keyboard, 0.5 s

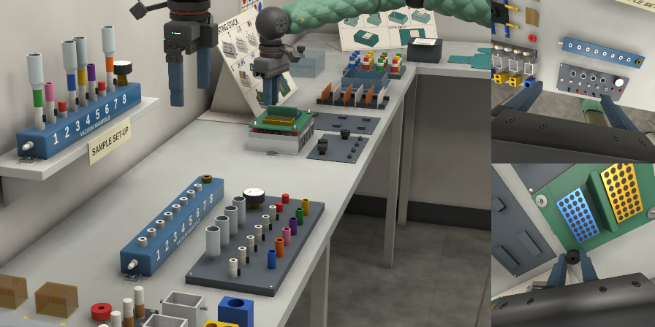R 71 587 2148, 0 100 0, -55 0 -83, 24. L -91 350 1340, 0 100 0, 31 0 95, 110. Base. Camera 678, 0 34 94, 100 0 0

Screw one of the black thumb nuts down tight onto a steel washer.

R> d1 e21 x9
